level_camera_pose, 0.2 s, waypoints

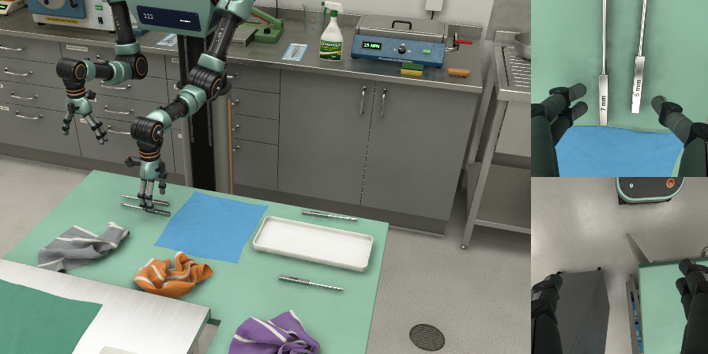R -602 926 1662, 0 100 0, 94 0 -35, 126, tips 0 -75 146, 12 74 147, -12 74 147. L -324 993 1395, 0 100 0, 31 0 95, 73, tips 0 46 146, 12 -45 147, -12 -45 147. Base. Camera 1884, 1 55 84, 100 -1 0
R350731666500600500594500465126t500500500i500500500m500500500 L419748599500600500531500595073t500500500i500500500m500500500 B500500500

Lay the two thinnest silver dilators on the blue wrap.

L419751599499600500531500595074
